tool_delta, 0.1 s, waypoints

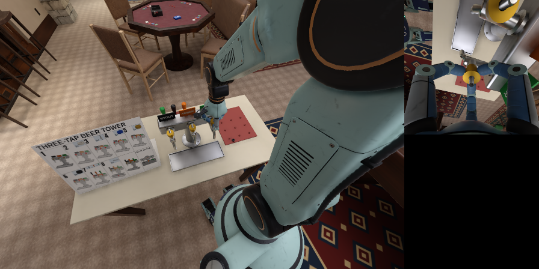R 53 501 373, 0 100 0, -11 0 99, 26, tips 0 -21 131, 18 9 132, -18 10 131. Base. Camera 741, 0 85 53, 100 0 0

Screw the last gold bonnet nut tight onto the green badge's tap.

R500499501500500555485t500505498i495498497m505495497
